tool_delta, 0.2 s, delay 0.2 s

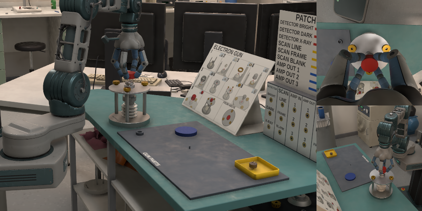R -102 432 1843, 0 100 -1, 33 1 94, 39, tips 0 -28 157, 29 0 157, 0 30 157, -29 0 157. Base. Camera 625, 0 29 96, 100 -2 0

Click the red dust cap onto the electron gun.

R499500503500500500485t500521491i470500485m500469484r529500485 B500500500
